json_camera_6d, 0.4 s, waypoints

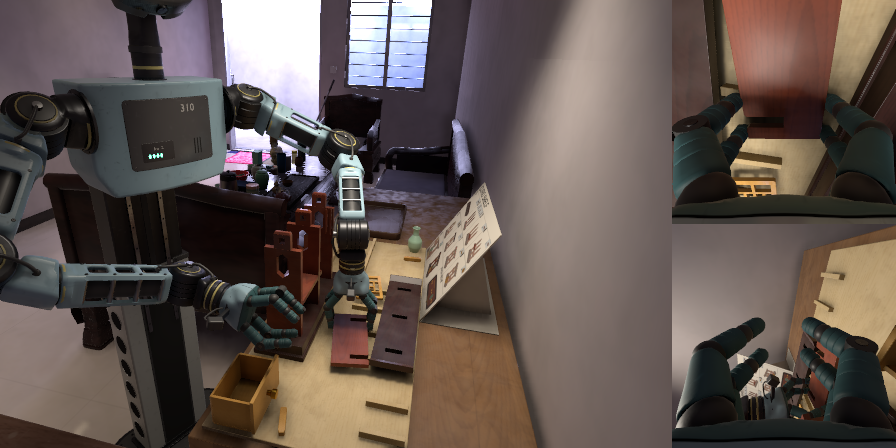R -82 185 749, 94 32 -14, -27 92 29, 35, tips 19 -26 131, 19 25 131, -19 26 131, -19 -25 131. L 34 230 984, -1 94 34, -100 -3 6, 75, tips 19 45 131, 19 -46 132, -19 -45 131, -19 46 131. Base. Camera 628, 3 -92 -39
{"right": {"position": [-0.082, 0.185, 0.749], "rotation": [-0.224, 0.236, -0.946, -0.272, 0.916, 0.293], "gripper": 0.035, "thumb": [0.019, -0.026, 0.131], "index": [0.019, 0.025, 0.131], "middle": [-0.019, 0.026, 0.131], "ring": [-0.019, -0.025, 0.131]}, "left": {"position": [0.034, 0.230, 0.984], "rotation": [-0.064, 0.343, -0.937, -0.998, -0.034, 0.055], "gripper": 0.075, "thumb": [0.019, 0.045, 0.131], "index": [0.019, -0.046, 0.132], "middle": [-0.019, -0.045, 0.131], "ring": [-0.019, 0.046, 0.131]}, "base": [0.000, 0.000, 0.000]}

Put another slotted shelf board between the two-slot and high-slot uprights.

{"right": {"position": [-0.082, 0.186, 0.749], "rotation": [-0.224, 0.236, -0.946, -0.272, 0.916, 0.293], "gripper": 0.035, "thumb": [0.019, -0.025, 0.131], "index": [0.019, 0.025, 0.131], "middle": [-0.019, 0.026, 0.131], "ring": [-0.019, -0.025, 0.131]}, "left": {"position": [0.035, 0.226, 0.983], "rotation": [-0.064, 0.344, -0.937, -0.998, -0.036, 0.055], "gripper": 0.059, "thumb": [0.019, 0.030, 0.130], "index": [0.019, -0.021, 0.129], "middle": [-0.019, -0.018, 0.128], "ring": [-0.019, 0.019, 0.128]}, "base": [0.000, 0.000, 0.000]}
